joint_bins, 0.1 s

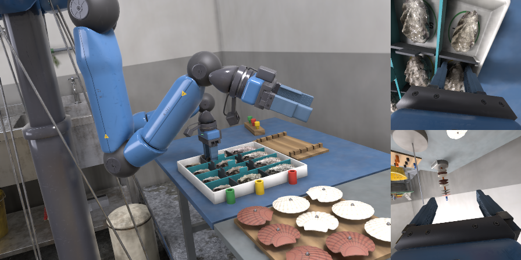R joints 32 -6 142 1 -72 0, 459 -452 327, 77 -47 -43, 52 85 0, 94. L joints -12 -5 108 0 -103 22, 393 149 26, 0 0 -100, -18 98 0, 41. Torso joints 697. Base. Camera 104 -1099 501, 18 95 -26, 97 -22 -13

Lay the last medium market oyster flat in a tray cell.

128 128 128 128 128 128 255 128 128 128 128 128 128 151 128 128 128 128
